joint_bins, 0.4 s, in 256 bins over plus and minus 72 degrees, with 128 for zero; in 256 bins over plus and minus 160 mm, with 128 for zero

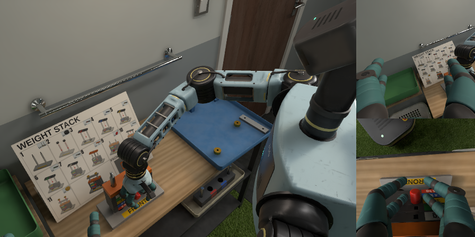R joints 80 7 -102 79 -97 75 -165, 454 29 92, 0 0 -100, 52 85 0, 29, tips 19 -22 131, 19 22 131, -19 22 131, -19 -22 131. L joints 4 20 45 129 -89 83 -142, 444 322 416, 77 -63 -7, -62 -72 -32, 112, tips 19 66 131, 19 -66 131, -19 -66 131, -19 66 131. Torso joints 681. Base. Camera 190 451 871, 24 -71 -66, -94 -34 3

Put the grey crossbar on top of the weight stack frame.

134 143 129 161 122 128 162 49 128 130 128 128 126 128 128 127 128 128 128 128 128 128 128 128 128 128 128 255 128 128 128 128 128 128 128 128 128 128 128 128 128 128 128 128
